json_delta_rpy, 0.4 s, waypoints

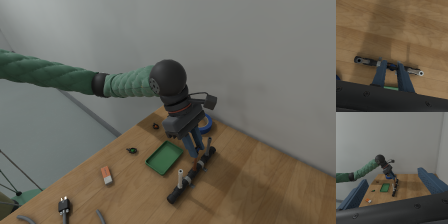R 789 -361 1221, 38 92 -7, 92 -37 8, 110. L 939 51 945, 38 -29 -88, -60 -80 0, 23. Camera 892 -255 1337, -7 76 -65, 100 8 -2

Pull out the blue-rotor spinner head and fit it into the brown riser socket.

{"right": {"position": {"x": -0.2, "y": -0.6, "z": -0.2}, "rotation": {"roll": 0.0, "pitch": -0.1, "yaw": 0.0}}, "left": {"position": {"x": 0.0, "y": 0.2, "z": 1.0}, "rotation": {"roll": 0.2, "pitch": 0.2, "yaw": 0.0}, "grip": 0.38}}
